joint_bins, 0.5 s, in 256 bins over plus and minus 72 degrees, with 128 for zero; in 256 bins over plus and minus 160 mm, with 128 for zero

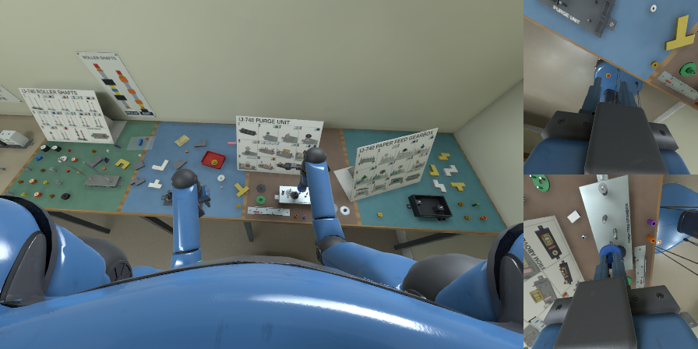R joints -6 10 91 0 -102 97, 498 -169 937, 0 0 -100, -100 1 0, 11. L joints 9 -8 117 0 -108 8, 375 265 960, 0 0 -100, 30 -95 0, 33. Torso joints 817. Base. Camera 96 3 1726, 50 2 -87, 5 -100 0

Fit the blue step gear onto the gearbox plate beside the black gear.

128 128 126 128 131 128 0 128 128 128 128 128 128 91 128 128 128 128
